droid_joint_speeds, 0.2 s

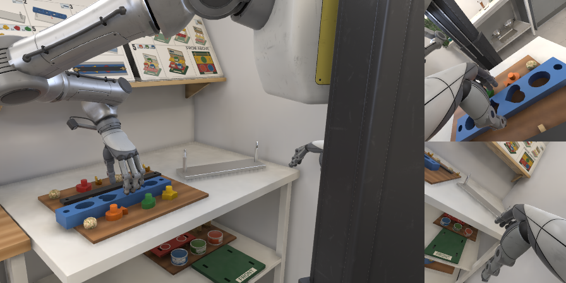R joints -34 13 -29 133 -4 -41 1, 357 -159 62, 31 12 -94, 88 33 33, 104, tips 9 -10 133, 25 112 135, 7 113 135, -11 113 131. L joints 20 66 -39 108 97 -94 -112, 395 400 69, 0 0 -100, 85 53 0, 71, tips 11 -7 134, 25 -94 136, 6 -95 136, -11 -95 131. Torso joints 902. Base. Camera -486 400 415, 93 -27 -25, -28 -96 2

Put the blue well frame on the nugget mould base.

[0.00, 0.00, 0.00, 0.00, 0.00, 0.00, 0.00, 0.00, 0.000, 0.000, 0.000, 0.000, 0.000, 0.000, 0.000, 0.000, 0.000, 0.000, 0.000, 0.000, -0.02, 0.01, 0.00, 0.02, 0.00, 0.01, 0.00, 0.32, 0.000, 0.000, 0.000, 0.000, 0.000, 0.000, 0.000, 0.000, 0.000, 0.000, 0.000, 0.000, 0.000, 0.000, 0.000, 0.00]
